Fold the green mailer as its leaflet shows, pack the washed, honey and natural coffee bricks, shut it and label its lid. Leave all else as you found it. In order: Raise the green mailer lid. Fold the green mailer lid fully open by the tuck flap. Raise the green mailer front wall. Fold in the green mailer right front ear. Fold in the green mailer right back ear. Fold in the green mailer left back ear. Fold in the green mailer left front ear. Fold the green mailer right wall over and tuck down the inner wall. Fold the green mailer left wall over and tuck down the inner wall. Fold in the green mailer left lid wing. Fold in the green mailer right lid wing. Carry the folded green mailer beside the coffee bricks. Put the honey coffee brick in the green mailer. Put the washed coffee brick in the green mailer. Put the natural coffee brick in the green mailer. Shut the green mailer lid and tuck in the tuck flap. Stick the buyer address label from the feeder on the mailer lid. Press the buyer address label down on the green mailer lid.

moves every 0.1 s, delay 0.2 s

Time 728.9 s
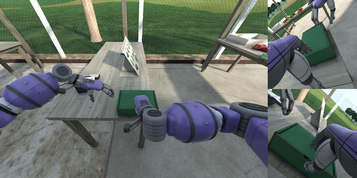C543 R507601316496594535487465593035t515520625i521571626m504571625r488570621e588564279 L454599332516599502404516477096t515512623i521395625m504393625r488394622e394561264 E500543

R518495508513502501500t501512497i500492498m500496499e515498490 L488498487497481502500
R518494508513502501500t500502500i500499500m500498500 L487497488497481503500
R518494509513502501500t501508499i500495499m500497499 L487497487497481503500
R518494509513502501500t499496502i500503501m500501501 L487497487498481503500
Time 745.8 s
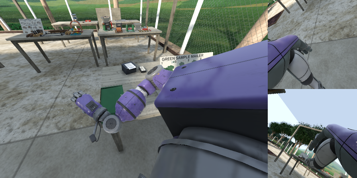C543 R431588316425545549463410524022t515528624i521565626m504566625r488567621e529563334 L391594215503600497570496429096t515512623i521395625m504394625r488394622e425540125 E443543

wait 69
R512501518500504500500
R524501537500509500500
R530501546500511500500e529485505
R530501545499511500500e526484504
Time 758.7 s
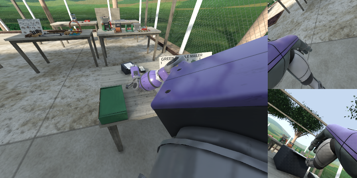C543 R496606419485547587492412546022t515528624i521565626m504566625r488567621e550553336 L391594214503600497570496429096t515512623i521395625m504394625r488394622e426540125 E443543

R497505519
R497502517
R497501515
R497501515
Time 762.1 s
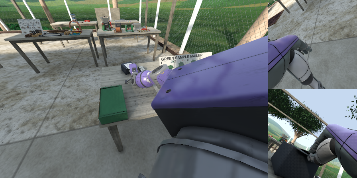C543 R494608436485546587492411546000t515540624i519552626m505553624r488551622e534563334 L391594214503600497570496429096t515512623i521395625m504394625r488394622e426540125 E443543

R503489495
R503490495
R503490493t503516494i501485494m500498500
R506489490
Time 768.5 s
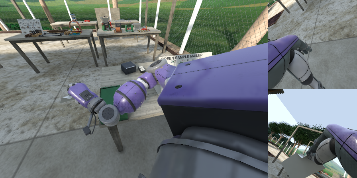C543 R430573317425544549463410524000t514543623i522548625m504551624r488549620e531557337 L391594214503600497570496429096t515512623i521395625m504394625r488394622e426540125 E443543

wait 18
Ri498490495m500496498
hold
hold
hold
hold
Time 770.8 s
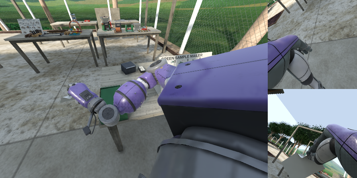C543 R430573317425544549463410524000t514543623i522548625m504551624r488549620e531557337 L391594214503600497570496429096t515512623i521395625m504394625r488394622e426540125 E443543

Ri497487494
hold
hold
Ri502488495m501497498
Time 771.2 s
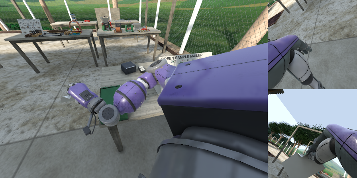C543 R430573317425544549463410524000t514544623i521550626m503551624r488549620e531557337 L391594214503600497570496429096t515512623i521395625m504394625r488394622e426540125 E443543

hold
hold
Rt511515493i499485493m500496498
hold
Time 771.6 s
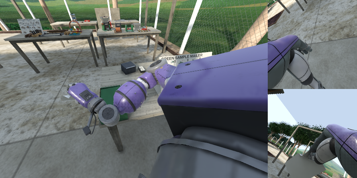C543 R430573317425544549463410524000t515544623i521551626m504551624r488549620e531557337 L391594214503600497570496429096t515512623i521395625m504394625r488394622e426540125 E443543

hold
hold
hold
hold
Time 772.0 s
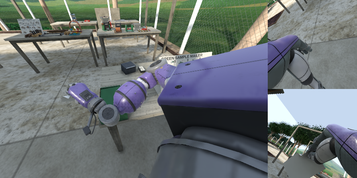C543 R430573317425544549463410524000t516544623i523551626m503551623r488549620e531557337 L391594214503600497570496429096t515512623i521395625m504394625r488394622e426540125 E443543

Ri497484493m501498499
hold
hold
Ri501486495m500497499
hold
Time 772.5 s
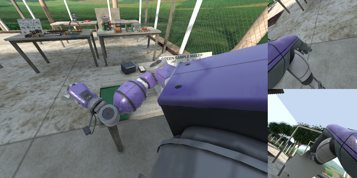C543 R430573317425544549463410524000t514544623i518552626m504551624r488549620e531557337 L391594214503600497570496429096t515512623i521395625m504394625r488394622e426540125 E443543

Ri501485494
Ri499484493m500499499
hold
Ri502486494
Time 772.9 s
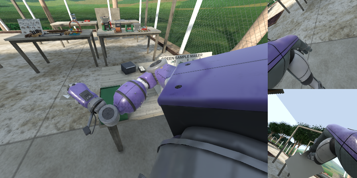C543 R430573317425544549463410524000t515543623i519552626m504550623r488549620e531557337 L391594214503600497570496429096t515512623i521395625m504394625r488394622e426540125 E443543

hold
Rt506515494i502485494m501499500
hold
Rt503514494i501483493
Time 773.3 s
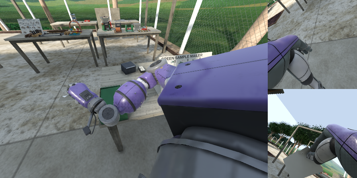C543 R430573317425544549463410524000t520543623i519553626m504549623r488549620e531557337 L391594214503600497570496429096t515512623i521395625m504394625r488394622e426540125 E443543

hold
Rt501514494
hold
Rt499514495i503483493m500499500
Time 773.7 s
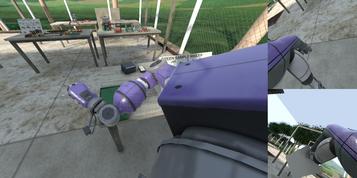C543 R430573317425544549463410524000t520543623i516552626m505549623r488549620e531557337 L391594214503600497570496429096t515512623i521395625m504394625r488394622e426540125 E443543

hold
Rt498514495i502482493 B500502495
B501506487
Rt496514494i499483493 B502511477
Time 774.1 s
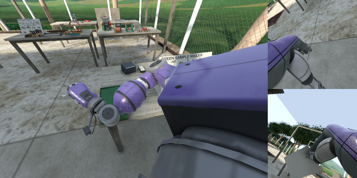C543 R430573317425544549463410524000t520543623i519552626m505548623r488549620e531557337 L391594214503600497570496429096t515512623i521395625m504394625r488394622e426540125 E443543

Rt496516493i497485494 B503516467
Rt499517492i496489495m500499499 B504520458
Rt504516493i496496498m500496497 B505523451
Rt506517493i497493496m500493496 B506527443
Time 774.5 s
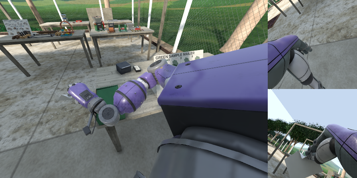C543 R430573317425544549463410524000t514543623i524545624m505550624r488549620e530557337 L391594214503600497570496429096t515512623i521395625m504394625r488394622e428540124 E443543

Rt506516494i497490496m500492496 B506530437
B507532431
B508534427
B508536423
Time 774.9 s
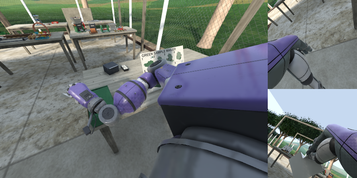C543 R430573317425544549463410524000t513544623i522548625m504550624r488549620e529557338 L391594214503600497570496429096t515512623i521395625m504394625r488394622e429540124 E443543

B508538420
Rt508516493 B509538418
B509538420
B509538419
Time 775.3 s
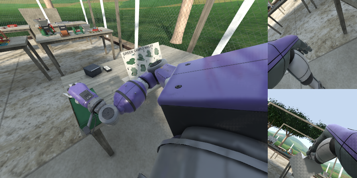C543 R430573317425544549463410524000t513543623i522547625m504550624r488549620e529557338 L391594214503600497570496429096t515512623i521395625m504394625r488394622e430540124 E443543

B509536423
B508534426
B507532430
Rt509517494m501492496 B506530436
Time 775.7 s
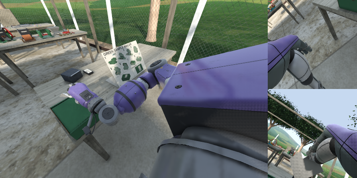C543 R430573317425544549463410524000t513543623i522547625m504550624r488549620e529557338 L391594214503600497570496429096t515512623i521395625m504394625r488394622e430540124 E443543

B506527442
B505524449
B504520457
B503516466
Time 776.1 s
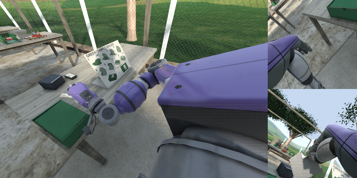C543 R430573317425544549463410524000t513543624i522548625m504549624r488549620e530557338 L391594214503600497570496429096t515512623i521395625m504394625r488394622e428540125 E443543

B502511477
Rt510517493m501491495 B501507486
hold
hold
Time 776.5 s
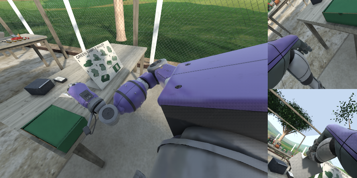C543 R430573317425544549463410524000t513543624i522548625m504550624r488549620e531557337 L391594214503600497570496429096t515512623i521395625m504394625r488394622e427540125 E443543

hold
hold
hold
hold
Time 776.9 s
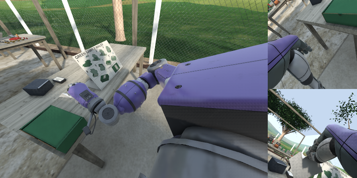C543 R430573317425544549463410524000t513543624i522548625m504549624r488549620e531557336 L391594214503600497570496429096t515512623i521395625m504394625r488394622e426540125 E443543

hold
Rt511517493m501491494
hold
hold
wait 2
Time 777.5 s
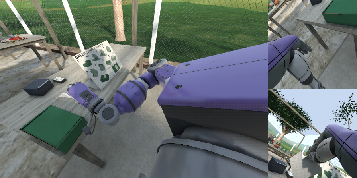C543 R430573317425544549463410524000t514543624i522548625m506549624r488549620e531557337 L391594214503600497570496429096t515512623i521395625m504394625r488394622e426540125 E443543

hold
hold
Rt511517492m499490493
hold
hold
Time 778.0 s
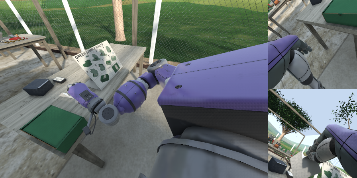C543 R430573317425544549463410524000t514543624i522548625m506549624r488549620e531557337 L391594214503600497570496429096t515512623i521395625m504394625r488394622e426540125 E443543

Rm502493496 E513500
E539500
E573500
E605500
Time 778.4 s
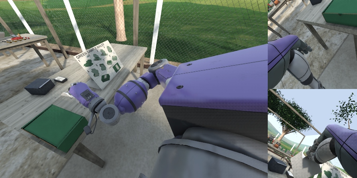C543 R433573319426544551464410525000t514543623i522548625m503547622r488548620e534557336 L391594217503600497569496427096t515512623i521395625m504394625r488394622e423540127 E444543

E629500
E640500
Rt511516492i498490496 E635500
Rt510517492i498491496 E618500
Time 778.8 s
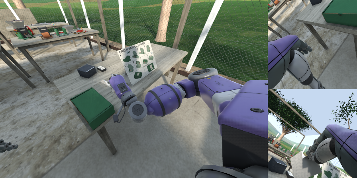C543 R479573339455544578478410538000t514543623i522548625m503547622r488548620e577557311 L398594264501600496531496405096t515512623i521395625m504394625r488394622e389540169 E470543

Rt510516492m502493495 E587500
Rt509516492i498491496
Rt509516492i499492496
Rt509516492i499493497
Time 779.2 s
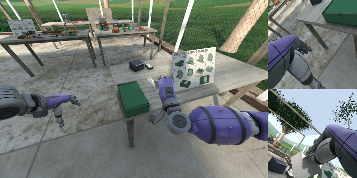C543 R534573336496544590498410544000t514542623i522547625m503547621r488548620e608557266 L428594307499600496484496401096t515512623i521395625m504394625r488394622e375540227 E497543

Rt508515492m502493496
Ri498494496
hold
Rt507515493m501494496
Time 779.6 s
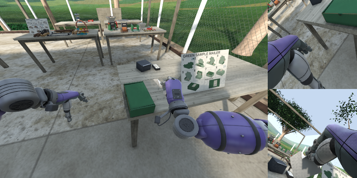C543 R539573334500544590500410544000t515542622i524546624m504546621r488548620e610557260 L432594311499600496479496402096t515512623i521395625m504394625r488394622e375540233 E500543

Rt507516493i497494496
Ri496493496
Rt508517493i496492496
hold
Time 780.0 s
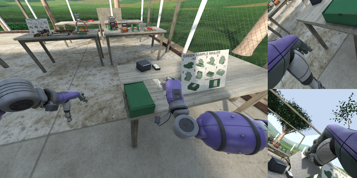C543 R539573334500544590500410544000t516541622i525545624m505546621r488548620e610557260 L432594311499600496479496402096t515512623i521395625m504394625r488394622e375540233 E500543

Rt508518494i495492496
Ri494489495
Ri494488494
Rt508517493
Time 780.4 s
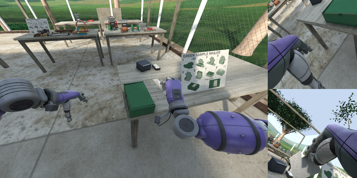C543 R539573334500544590500410544000t517542623i526547624m505546621r488548620e610557260 L432594311499600496479496402096t515512623i521395625m504394625r488394622e375540233 E500543

Ri501488495m500496497
Rt509518493i503489496m500499499
Rt507516494i502488495m499501501
Rt504515494i499484493
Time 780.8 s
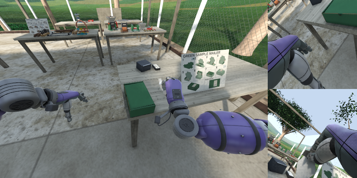C543 R539573334500544590500410544000t518542623i519552626m505543619r488548620e610557260 L432594311499600496479496402096t515512623i521395625m504394625r488394622e375540233 E500543

Rt503515494i498483493
hold
Rt501516494i492483492m501498499
Ri492483492
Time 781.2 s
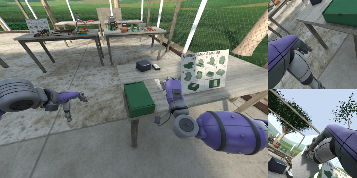C543 R539573334500544590500410544000t519543623i528549625m504545621r488548620e610557260 L432594311499600496479496402096t515512623i521395625m504394625r488394622e375540233 E500543

Rt504516494
Rt506516493i498485494m500499500
Ri499485494m499500500
Ri497483493
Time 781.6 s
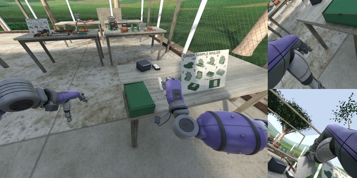C543 R539573334500544590500410544000t516543624i521551626m505544620r488548620e610557260 L432594311499600496479496402096t515512623i521395625m504394625r488394622e375540233 E500543

Rt503517493i493482492m500499499
Rm500498499
Rt506517493i497484493
hold
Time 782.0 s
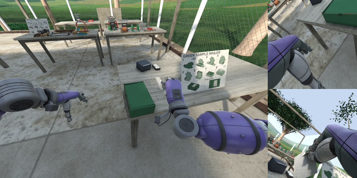C543 R539573334500544590500410544000t516543624i522551626m505544621r488548620e610557260 L432594311499600496479496402096t515512623i521395625m504394625r488394622e375540233 E500543

Rt507518492i499485494
Ri502486494
hold
hold
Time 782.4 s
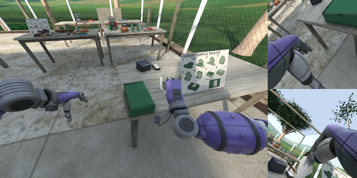C543 R539573334500544590500410544000t515543624i517552626m504543620r488548620e610557260 L432594311499600496479496402096t515512623i521395625m504394625r488394622e375540233 E500543

Rt505516493i498481492m501500500
hold
hold
Rt504516493i496481491m499500500
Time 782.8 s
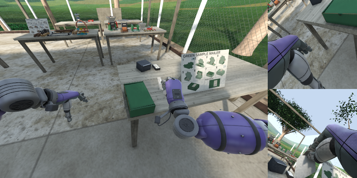C543 R539573334500544590500410544000t517544623i523552626m505544621r488548620e610557260 L432594311499600496479496402096t515512623i521395625m504394625r488394622e375540233 E500543

hold
hold
hold
Rt503517493m501499500
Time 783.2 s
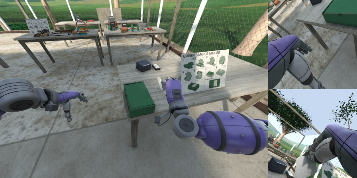C543 R539573334500544590500410544000t517544623i523551626m504544621r488548620e610557260 L432594311499600496479496402096t515512623i521395625m504394625r488394622e375540233 E500543

hold
hold
hold
hold
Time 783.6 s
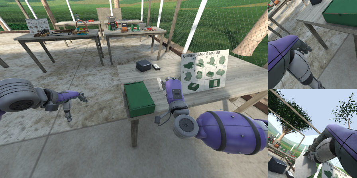C543 R539573334500544590500410544000t517544624i523551626m505545621r488548620e610557260 L432594311499600496479496402096t515512623i521395625m504394625r488394622e375540233 E500543

Ri496481492m500500499
hold
hold
Ri498483493m500500501
hold
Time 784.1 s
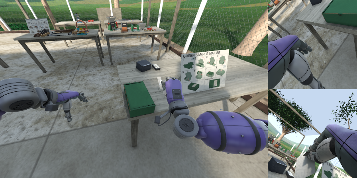C543 R539573334500544590500410544000t516543624i521551626m505545621r488548620e610557260 L432594311499600496479496402096t515512623i521395625m504394625r488394622e375540233 E500543

hold
Ri495481491m500500499
B500501499
B500503497
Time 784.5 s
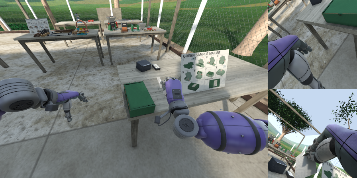C543 R539573334500544590500410544000t517543624i525549625m505545622r488548620e610557260 L432594311499600496479496402096t515512623i521395625m504394625r488394622e375540233 E500543

Ri497484493m500499500 B501505495
B501507493
B502509491
B502511489
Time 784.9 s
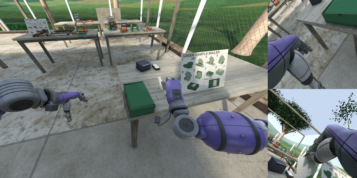C543 R539573334500544590500410544000t515543624i522550626m505546621r488548620e610557261 L431594311499600496479496402096t515512623i521395625m504394625r488394622e375540233 E500543

B502513488
B502514486
B502516484
B503518482
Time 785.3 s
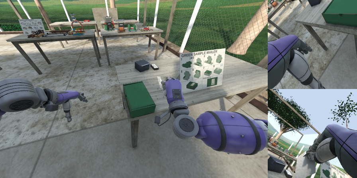C543 R539573334500544590500410544000t516543624i522550626m505545622r488548620e610557260 L431594311499600496479496402096t515512623i521395625m504394625r488394622e375540233 E500543

B503520481
B504521479
B504523477
B504524475
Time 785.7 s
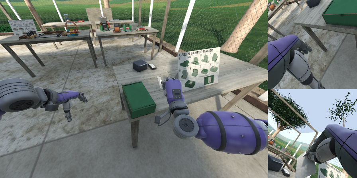C543 R539573334500544590500410544000t516543624i522550626m505545622r488548620e610557260 L431594311499600496479496402096t515512623i521395625m504394625r488394622e375540233 E500543

Ri497482492 B504526474
B505528473
B505529471
B505530470
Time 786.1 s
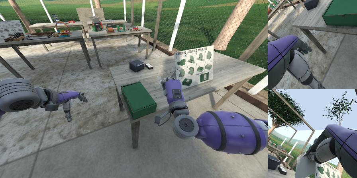C543 R539573334500544590500410544000t516543624i522550626m505545622r488548620e610557260 L431594311499600496479496402096t515512623i521395625m504394625r488394622e375540233 E500543

B506532469
B506533468
B506535465
B506536464
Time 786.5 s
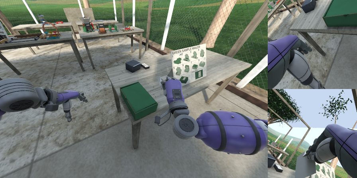C543 R539573334500544590500410544000t516543624i522550626m505545622r488548620e610557261 L431594311499600496479496402096t515512623i521395625m504394625r488394622e375540233 E500543

B507536464
B507536464
B507538462
B507539461
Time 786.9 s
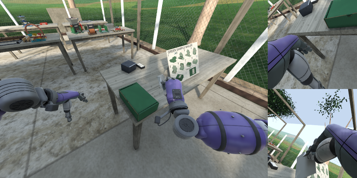C543 R539573334500544590500410544000t516543624i522550626m505545622r488548620e610557261 L432594311499600496479496402096t515512623i521395625m504394625r488394622e376540233 E500543

B507539461
B507541460
B507541459
B508541459
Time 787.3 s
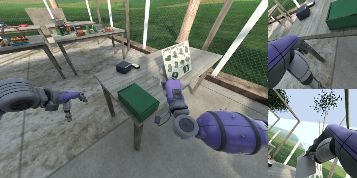C543 R539573334500544590500410544000t516543624i522550626m505545622r488548620e610557261 L432594311499600496479496402096t515512623i521395625m504394625r488394622e376540233 E500543

B508541459
B508541459
B508542458
B507541459
